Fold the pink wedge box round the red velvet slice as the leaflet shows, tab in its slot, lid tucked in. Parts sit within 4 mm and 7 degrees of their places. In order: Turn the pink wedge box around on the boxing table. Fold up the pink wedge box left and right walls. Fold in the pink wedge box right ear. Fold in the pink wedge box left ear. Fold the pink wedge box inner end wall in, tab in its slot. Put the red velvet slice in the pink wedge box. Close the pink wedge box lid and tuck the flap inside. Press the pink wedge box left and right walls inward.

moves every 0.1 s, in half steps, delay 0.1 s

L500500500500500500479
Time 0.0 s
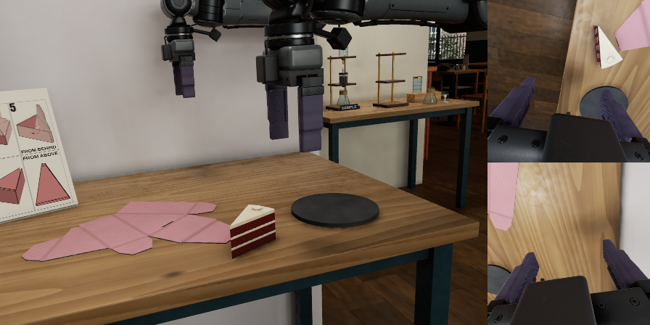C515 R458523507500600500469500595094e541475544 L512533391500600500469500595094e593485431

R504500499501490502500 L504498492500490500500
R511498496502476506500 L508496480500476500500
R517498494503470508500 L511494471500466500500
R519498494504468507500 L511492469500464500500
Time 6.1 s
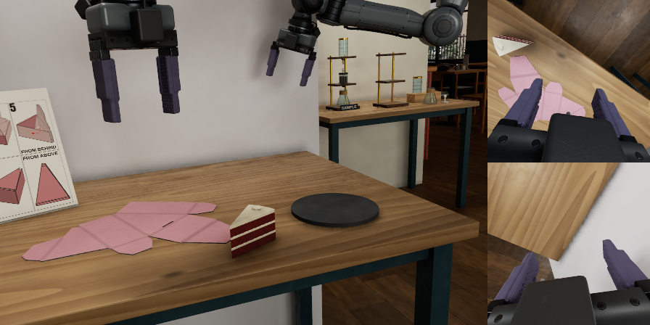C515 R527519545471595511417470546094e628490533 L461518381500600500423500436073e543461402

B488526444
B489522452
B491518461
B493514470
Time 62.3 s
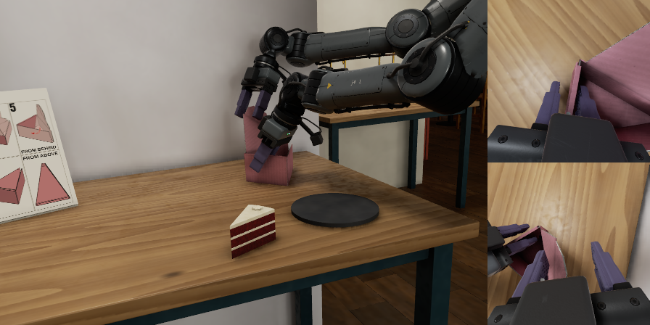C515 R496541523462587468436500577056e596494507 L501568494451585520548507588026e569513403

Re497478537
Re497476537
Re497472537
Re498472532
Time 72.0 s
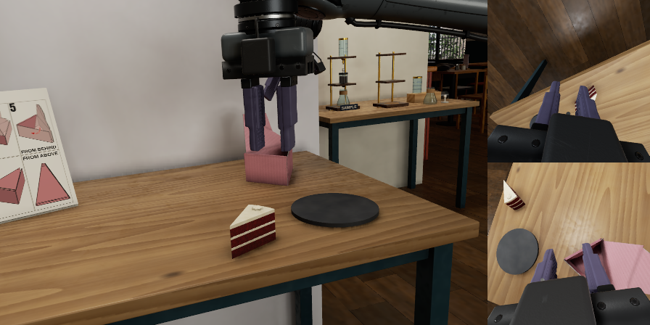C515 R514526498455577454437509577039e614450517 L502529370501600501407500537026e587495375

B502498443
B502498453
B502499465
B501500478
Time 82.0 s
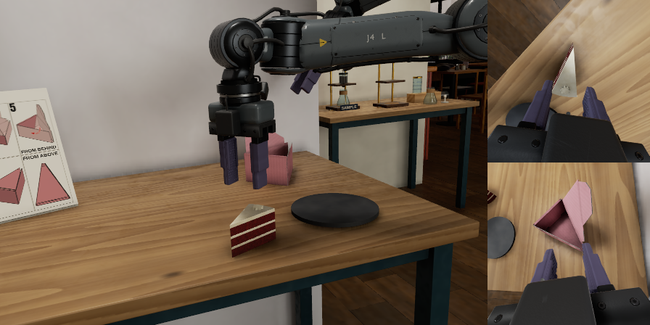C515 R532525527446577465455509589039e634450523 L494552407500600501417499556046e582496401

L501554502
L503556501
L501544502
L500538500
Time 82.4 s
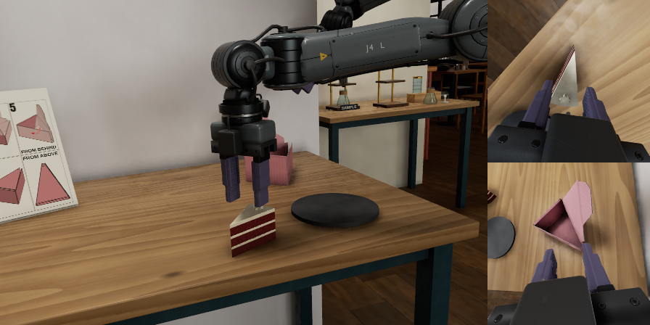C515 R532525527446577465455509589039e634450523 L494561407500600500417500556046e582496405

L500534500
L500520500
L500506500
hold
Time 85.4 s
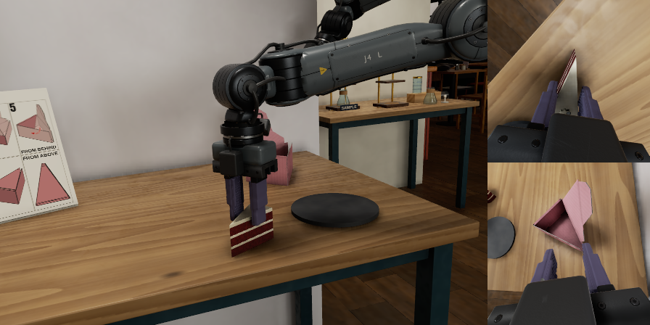C515 R532525527446577465455509589039e634450523 L494568407500600500417500556032e581496409

L500500500500500500497
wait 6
L500500500500500500497
hold
hold
hold
L500496500
L500492500
L500486500
L500480500
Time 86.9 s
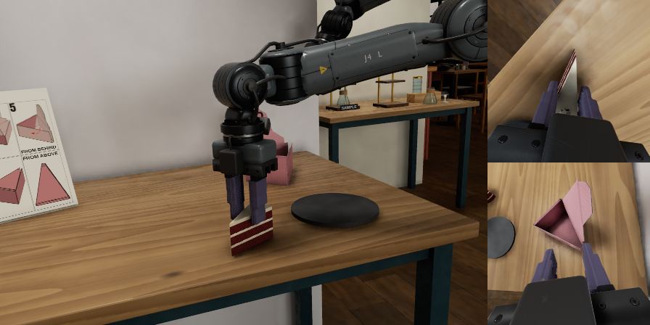C515 R532525527446577465455509589039e634450523 L494567407500600500417500556031e581496408

L500472500
L500470500
L497478499
hold
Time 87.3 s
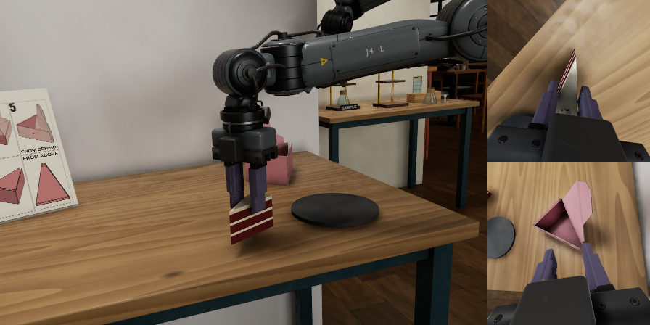C515 R532525527446577465455509589039e634450523 L494561407500600500417500556031e582496406

hold
hold
L503482509500510500500
L505464522500520500500
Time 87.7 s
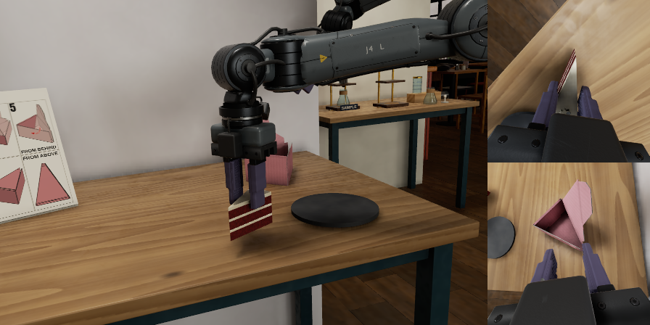C515 R532525527446577465455509589039e634450523 L494560407500600500418500557031e582496405

L506466530500528500500
L506474538500534500500
L507480542499536498500
L507480542500536500500
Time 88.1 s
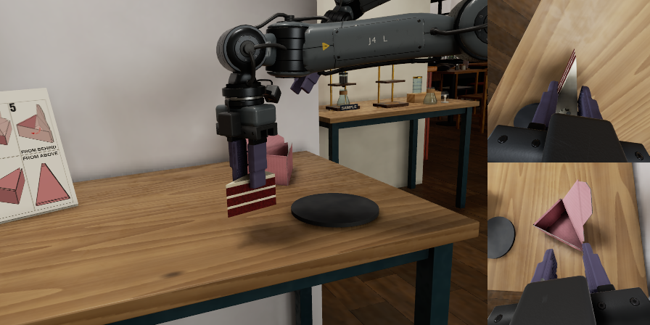C515 R532525527446577465455509589039e634450523 L495554413500600500430500572031e584496402

L507480540500536500500
L507482542502538499500
L505486540502538499500
L507486542500538500500
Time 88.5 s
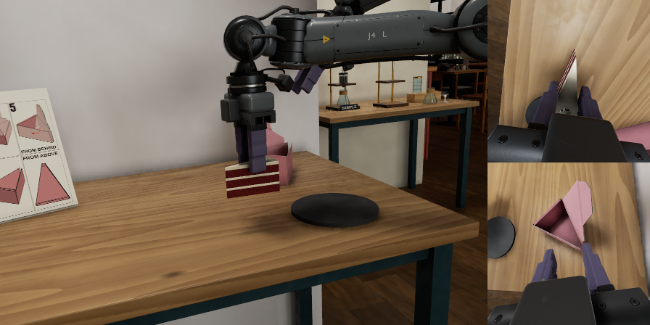C515 R532525527446577465455509589039e634450523 L497549424500600500457500590031e584496401

L507488542500536500500
L507490540500536500500
L505490540500536500500
L507490540500536500500
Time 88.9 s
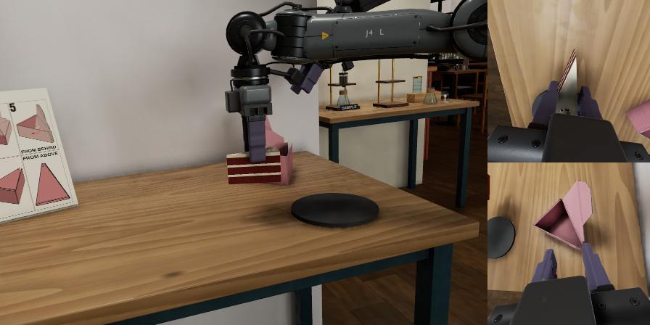C515 R532525527446577465455509589039e634450523 L499547433500600500484500599031e584496402

L507492542502538499500
L507492542502538499500
L507494542500536500500
L507494540500536500500
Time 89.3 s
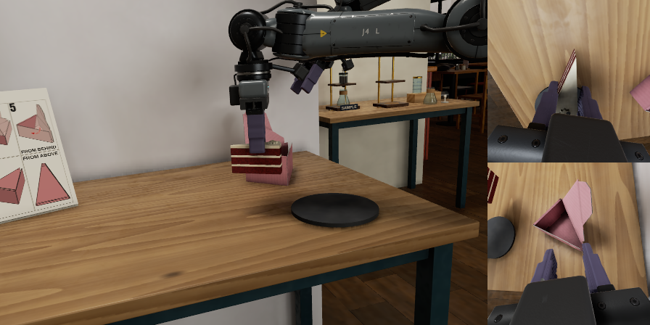C515 R532525527446577465455509589039e634450523 L501545442500600500512500599031e583496404

L507494540500536500500
L507494542500536500500
L507494542500538500500
L507494540500538500500
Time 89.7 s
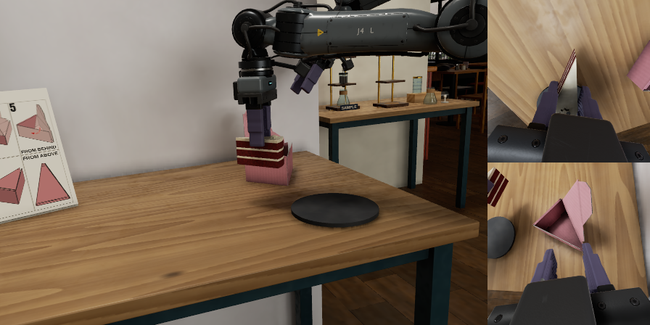C515 R532525527446577465455509589039e634450523 L502544451500600500540500592031e581496406

L507494540500536500500
L505494540502536499500
L506494542502536499500
L507496542500536500500
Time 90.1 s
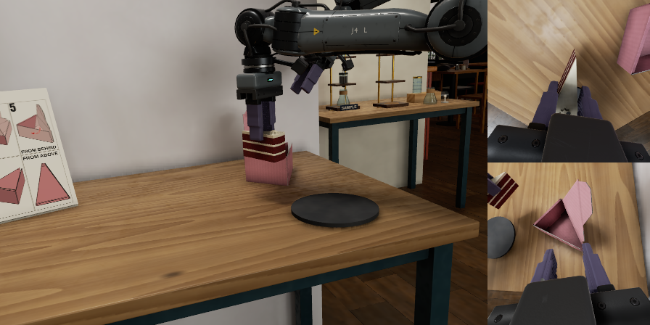C515 R532525527446577465455509589039e634450523 L504543460500600500564500577031e580496410

L509494541500538500500
L507494540500538500500
L507494540500536500500
L507494542500536500500
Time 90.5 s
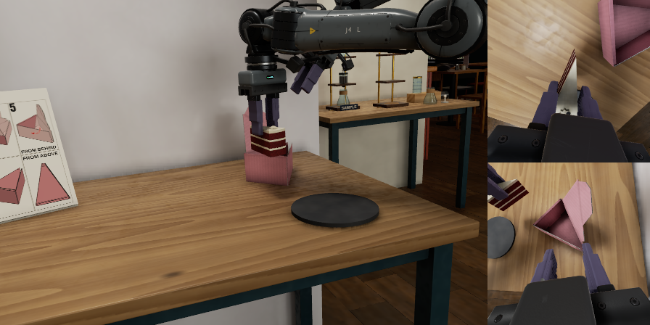C515 R532526527446577465455509589039e634450523 L505542469500600500583500555031e578495414

L507496542500536500500
L507496540500536500500
L507496540500538500500
L507498542500538500500
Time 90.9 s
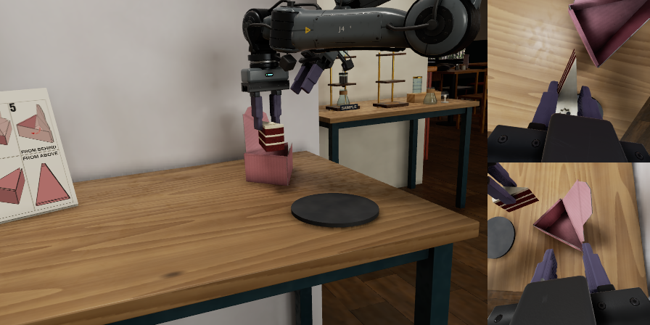C515 R532525527446577465455509589039e634450523 L507541477500600500594500534031e575494418

L507500542500536500500
L507500542500536500500
L507502540500536500500
L507502542502536499500
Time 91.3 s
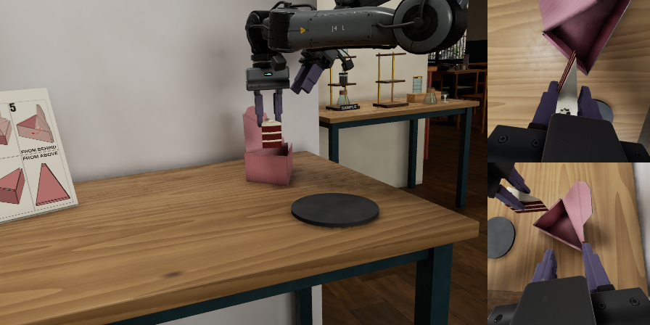C515 R532526527446577465455509589039e634450523 L509541487500600500600500502031e572492423

L507506540502538499500
L507508540500538500500
L507508540500536500500
L507508542500536500500
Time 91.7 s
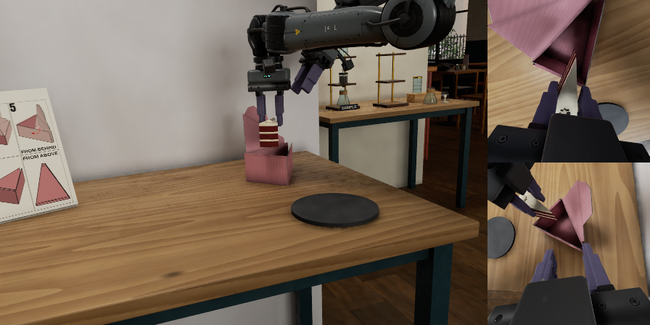C515 R532526527446577465455509589039e634450523 L511543496500600500596500474031e569490428

L507508542500536500500
L506508538500534500500
L503506522500522500500
hold
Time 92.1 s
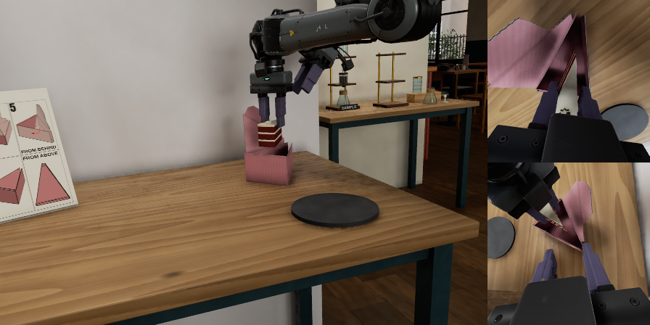C515 R532525527446577465455509589039e634450523 L512545504500600500586500450031e565487433

L500500500
hold
hold
hold
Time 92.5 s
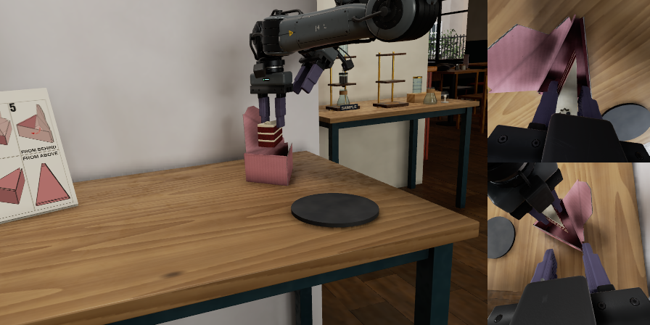C515 R532525527446577465455509589039e634450523 L512545505500600500586500449031e565487433

L502526499500496500500
L503552501500494500500
L502562499
L499556503
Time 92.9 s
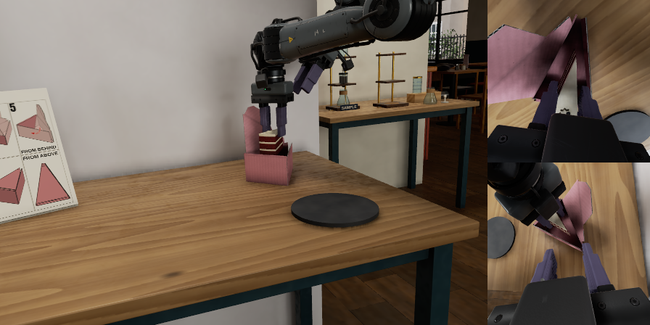C515 R532526527446577465455509589039e634450523 L513552505500600500587500451031e563487433

L501548504
L505538509
L506530513
L506524513
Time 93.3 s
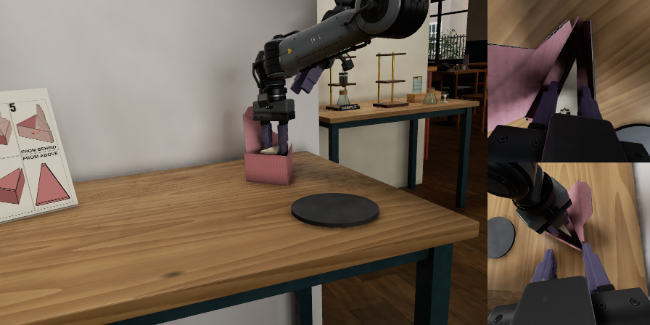C515 R532526527446577465455509589039e634450523 L513563506500600500587500451031e560485433

L503518508
L501516502
L500510500
hold
